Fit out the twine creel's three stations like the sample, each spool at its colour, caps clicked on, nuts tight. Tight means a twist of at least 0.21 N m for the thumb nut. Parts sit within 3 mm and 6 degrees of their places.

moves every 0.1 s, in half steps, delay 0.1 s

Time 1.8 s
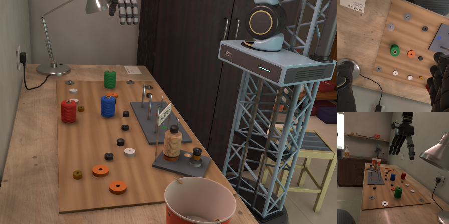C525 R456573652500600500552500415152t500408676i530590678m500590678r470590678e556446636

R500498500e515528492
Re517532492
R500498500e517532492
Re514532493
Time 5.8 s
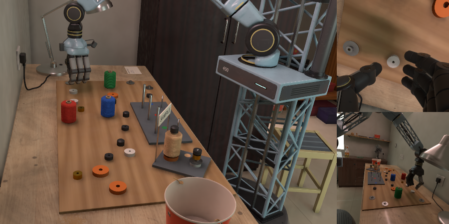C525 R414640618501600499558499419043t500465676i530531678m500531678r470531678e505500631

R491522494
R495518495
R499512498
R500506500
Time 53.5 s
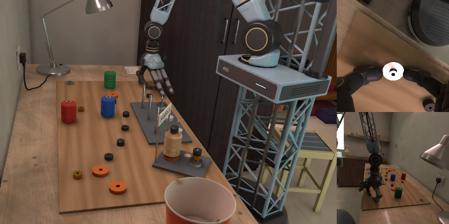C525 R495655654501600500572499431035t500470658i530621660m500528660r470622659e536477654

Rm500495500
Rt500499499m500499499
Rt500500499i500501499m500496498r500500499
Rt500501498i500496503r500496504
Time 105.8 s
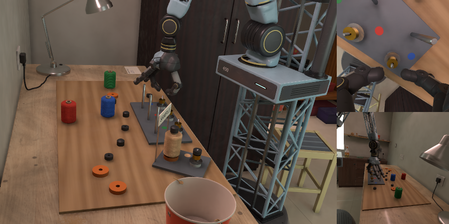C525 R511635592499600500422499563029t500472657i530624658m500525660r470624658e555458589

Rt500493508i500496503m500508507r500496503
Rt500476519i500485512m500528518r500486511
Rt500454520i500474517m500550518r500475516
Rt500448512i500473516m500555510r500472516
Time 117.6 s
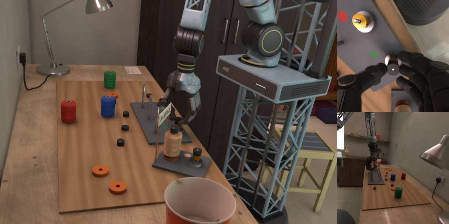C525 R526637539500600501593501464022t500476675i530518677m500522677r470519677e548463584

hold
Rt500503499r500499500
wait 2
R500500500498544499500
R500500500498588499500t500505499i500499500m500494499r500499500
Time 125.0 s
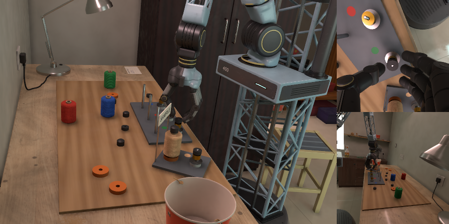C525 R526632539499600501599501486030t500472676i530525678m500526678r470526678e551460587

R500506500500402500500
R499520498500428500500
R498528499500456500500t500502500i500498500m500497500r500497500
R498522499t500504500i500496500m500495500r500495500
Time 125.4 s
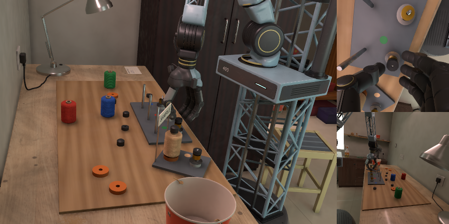C525 R526635539499600500583500555030t500472676i530525678m500526678r470526678e542465592

R500512500500496500500t500504500i500496500m500495500
Rt500504500i500496500m500499500r500495500
Rt500501500i500501500m500499500r500499500
Rt500503499i500500499m500497499
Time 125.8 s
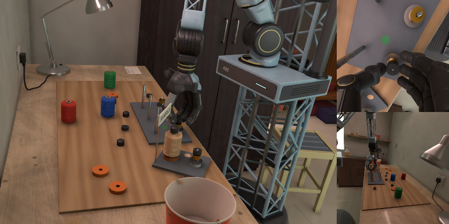C525 R526637539500600500581500559024t500475676i530521678m500523678r470521678e541465591

Rt500505498i500499499m500495498r500499499
R500500500500516500500t500506498i500497499r500498499
R500500500500556500500t500507498m500494499r500497499
R500500500500594500500
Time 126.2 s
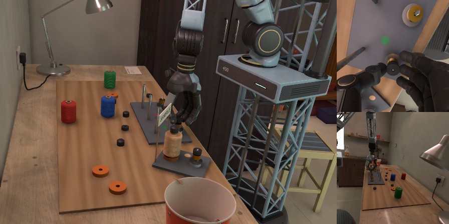C525 R526637539500600500589500545023t500477675i530520677m500523678r470519677e542465589

R500500500500612500500
R500500500498614499500i500499500m500494498
R500500500500614500500r500499500
R502500501500614500500i500499500e538492460
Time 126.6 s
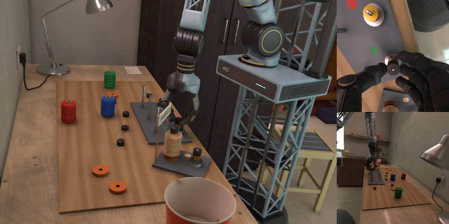C525 R526637539500600500594500466022t500477675i530519677m500522678r470517677e548463582

R502500501500614500500
R500498500500614500500i500499500
R500500500500614500500
R500500500500616500500m500493498
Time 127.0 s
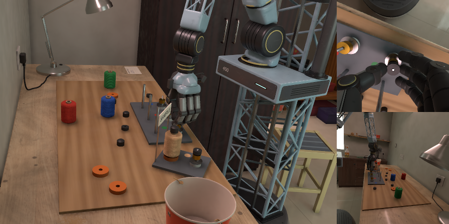C525 R526637539500600500538500408022t500477675i530518677m500522678r470517677e555462575

R500500500500616500500t500506498
R501500498500614500500
R501500498500614500500
R501500498500614500500
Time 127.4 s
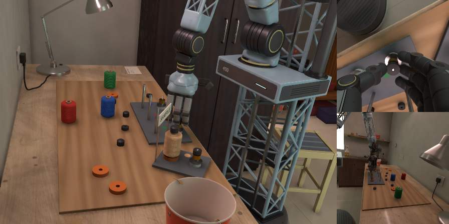C525 R526637539500600500467501406022t500477675i530518677m500522678r470517677e559461570

R500500500500614500500
R500500500500614500500
R500500500500614500500
R498500499500614500500e533504463
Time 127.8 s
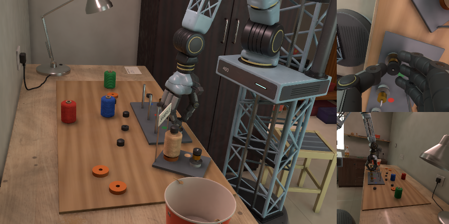C525 R526637539501600500405501470022t500477675i530518677m500522678r470517677e566462562

R498500499500614500500
R498500499500614500500
R500500500500614500500
R500500500500614500500
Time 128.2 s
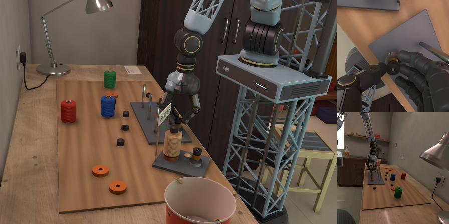C525 R526637539501600500409501541022t500477675i530518677m500522678r470517677e571463556

R500500500500614500500
R499500502500614500500
R499500502502612501500
R499500502502610501500e543520449
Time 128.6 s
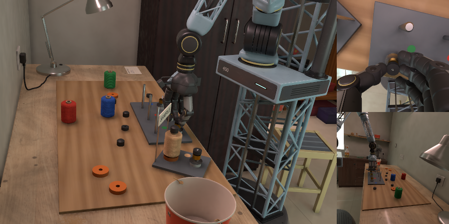C525 R526637539500600499478501597022t500477675i530518677m500522678r470517677e579465547

R499502502500608500500t500507498
R499500502500606500500
R499500502500602500500
R499502502502600501500m500494499
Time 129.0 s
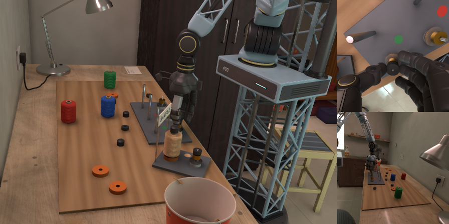C525 R526637539500600499551501586022t500477675i530518677m500522678r470517677e587470537

R499502502502598501500t500503499m500497499
R501502502500596500500t500499500m500499500
R501500502500584500500i500501500m500500499r500501500e535528462
R501500502500550500500t500499500m500501500
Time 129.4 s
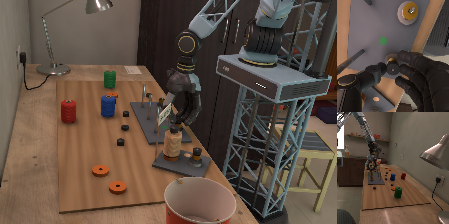C525 R526637539499600500591501541023t500476676i530518677m500522679r470517677e593474531

Rt500499500i500502500r500502500
Rt500498500i500503500m500502500r500503500
Rt500497500i500503500m500503500r500503500
R500498500
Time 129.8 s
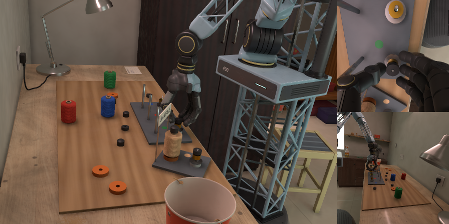C525 R526637539499600500596501528028t500474676i530521677m500525678r470519677e596476528

R500492500500498500500i500502500r500502500
R500486500500492500500t500499500i500503501r500504501
R502480501500478500500i500503501r500504501
R503480503500460500500i500503501r500504501
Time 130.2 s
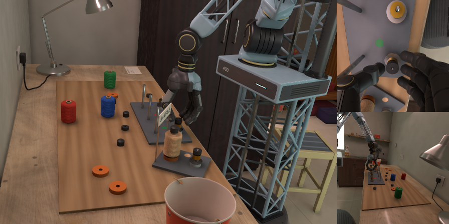C525 R526635539499600500594501534031t500472676i530523677m500526678r470523678e597474530

R501486502500432500500
R499494502500410500500
R498500499500400500500m500499500
R500500500500398500500
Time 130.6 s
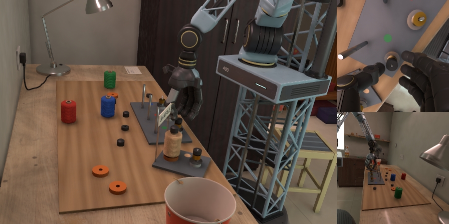C525 R526633539499600500566501575031t500472676i530525678m500526678r470525678e594469537

R500498500500396500500
R500498500500396500500
R500500500500394500500
R500500500500392500500
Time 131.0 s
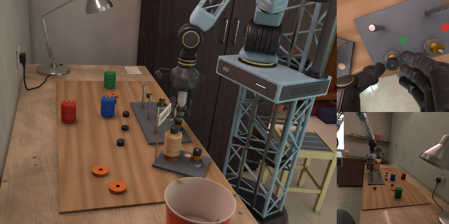C525 R527633539500600500488500599030t500472676i530525678m500525678r470525678e584463548

R500498500500390500500
R500498500500390500500
R500500500500392500500
R500500500500392500500
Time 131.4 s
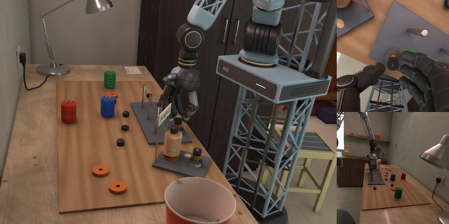C525 R527633539500600500421500561030t500472676i530525678m500525678r470525678e577461556

R500500500500392500500e474494528
R500498500500390500500
R500500500500390500500
R499500502500392500500
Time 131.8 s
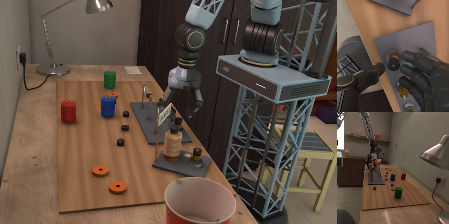C525 R527633539500600500401500486030t500472676i530525678m500525678r470525678e572460562

R499500502500392500500
R500500500500390500500
R500500500500390500500
R500500500500392500500
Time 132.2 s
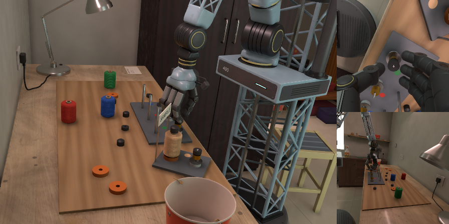C525 R527633539500600500440500420030t500472676i530525678m500525678r470525678e566459569

R500498500500392500500
R500498500500392500500
R500500500502392501500
R500500500502390501500e478502521
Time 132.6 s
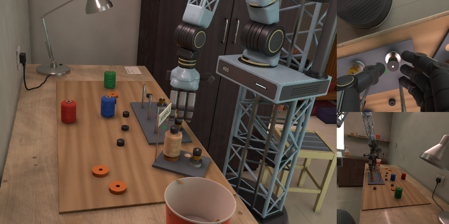C525 R527633539500600500514500401030t500472676i530525678m500525678r470525678e561459575

R500500500500390500500
R500500500500392500500
R499500502500392500500
R500500500500390500500
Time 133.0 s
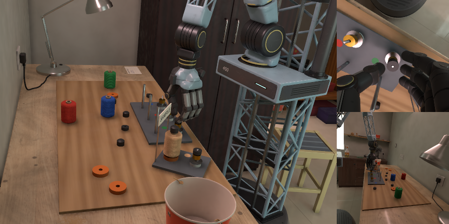C525 R527633539499600500581501441030t500472676i530525678m500525678r470525678e556459580

R500500500500390500500
R500500500500392500500
R500500500500392500500e474508528
R500502500500392500500
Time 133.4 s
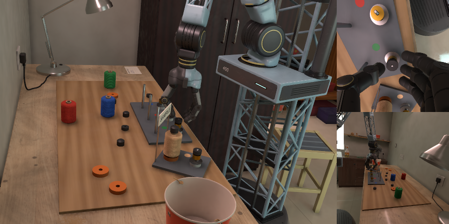C525 R526633539499600500599501516030t500472676i530525678m500525678r470525678e550461587

R500512500500414500500
R496522499500442500500t500501500m500498500r500499500
R496524499500470500500t500504500i500496500m500495500r500495500
R500516500t500505500m500494500
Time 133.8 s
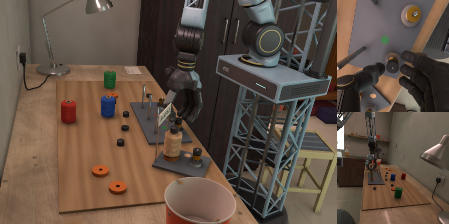C525 R526637539500600500581500559028t500473676i530524678m500524678r470524678e544464589

R500506500i500496500m500499500r500495500
Rt500500501i500499500m500498499r500499500
Rt500502499m500497499r500499500
Rt500505498i500499499m500494498r500498499
R500500500500504500500t500504498m500495499r500499499
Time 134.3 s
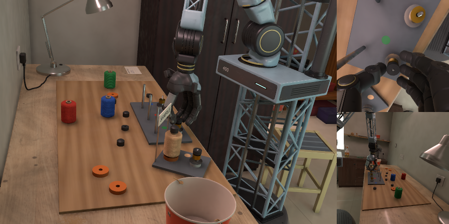C525 R526637539500600500581500559025t500475676i530521678m500523678r470520678e543464588

R500500500500538500500t500503499i500499500
R500500500500580500500
R500500500500608500500t500503499m500495499
R500500500500614500500t500504499r500499500
